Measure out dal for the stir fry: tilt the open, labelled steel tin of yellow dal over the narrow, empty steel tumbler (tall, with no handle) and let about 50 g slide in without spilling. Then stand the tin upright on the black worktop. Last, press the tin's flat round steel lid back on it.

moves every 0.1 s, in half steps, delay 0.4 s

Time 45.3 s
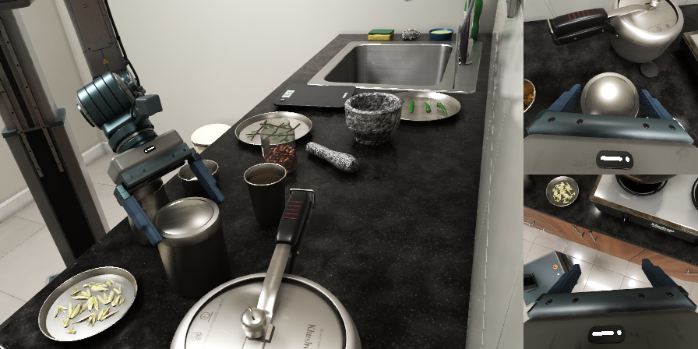C530 R331563316552585495498496400110e280551398 L466588372551572453432500427105e409573480

hold
hold
hold
hold
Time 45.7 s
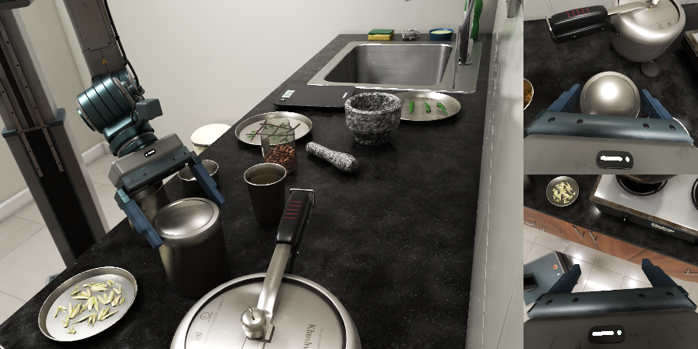C530 R331563316552585495498496400110e280551398 L466591372551572453432500426106e408573480

hold
L506512501
L505502504
L503496505
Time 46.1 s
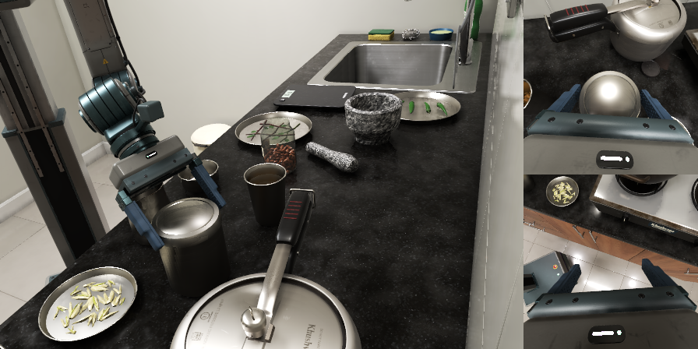C530 R331563316552585495498496400110e280551398 L466591372551572453432500427105e409573480

L503490505
L502490506
hold
L498490504
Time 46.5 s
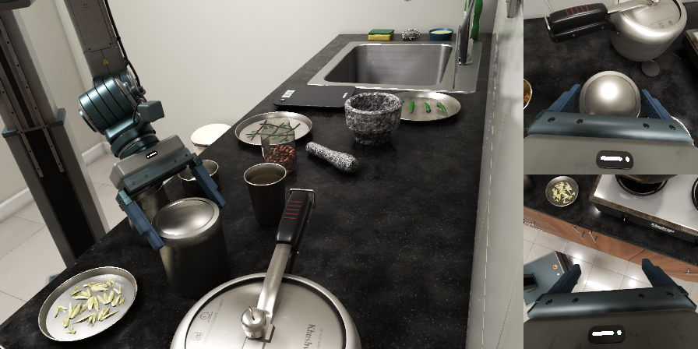C530 R331563315552585496498496400110e280551398 L466591372550573453432500427105e409574480

hold
hold
hold
hold
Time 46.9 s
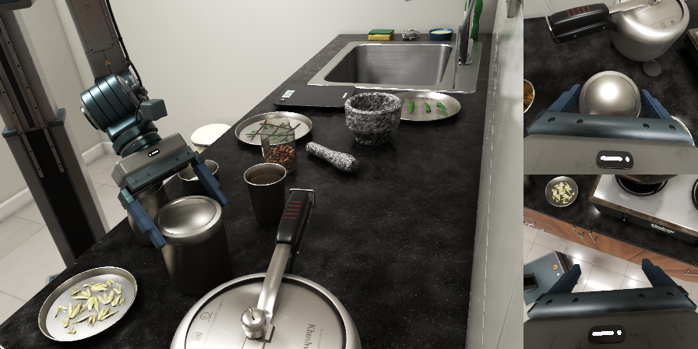C530 R332563315552586495498496400110e280551398 L466590372550574454432501427105e409573480

L500502503
L500504503500500500510
L498506504
hold
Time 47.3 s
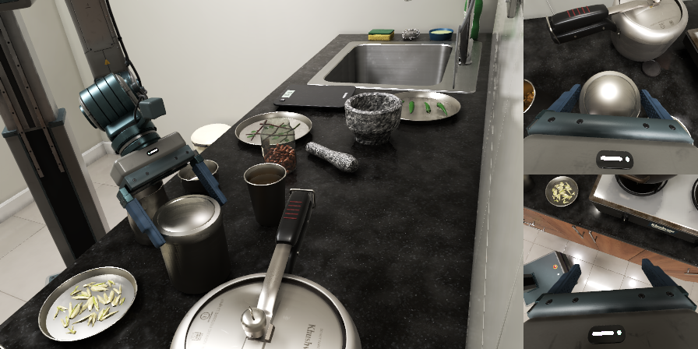C530 R332563315552586496498496400110e280551399 L466590372550574454432501427105e409573480

hold
hold
hold
L500494503
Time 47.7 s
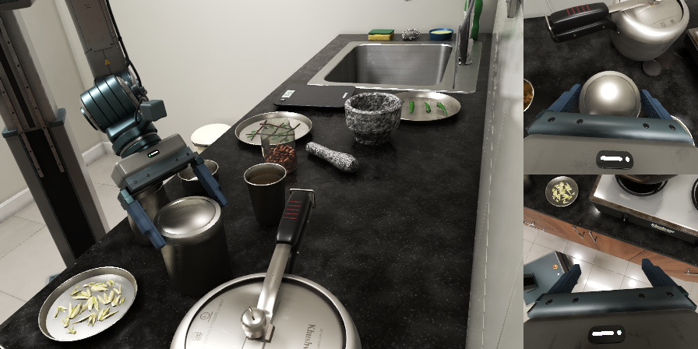C530 R332563316552586495498496400110e280551398 L466591372550573454432501427110e409573480

L496480505
L491460511
L478434521
L467416533
